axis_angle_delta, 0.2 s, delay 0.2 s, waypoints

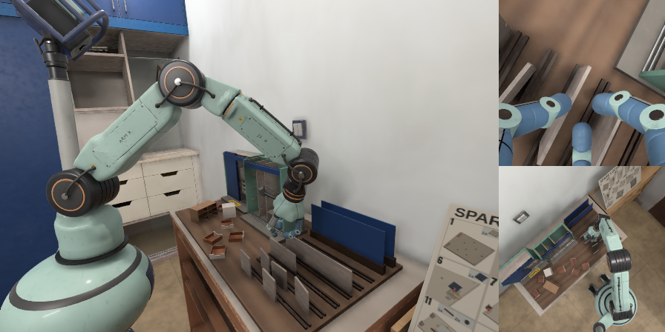R 474 -192 119, 0 44 -90, 100 1 0, 22, tips 0 -19 147, 17 10 146, -17 10 147. Base. Camera 77 -716 476, 49 85 -21, 85 -51 -8

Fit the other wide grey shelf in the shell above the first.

position: -0.1 0.3 -2.2; rotation: 0.18 -0.97 -0.14 0.2; gripper: 2.2; thumb: 0.0 0.0 0.0; index: -0.1 0.0 0.0; middle: 0.1 -0.1 0.0
base: 0.0 0.0 0.0
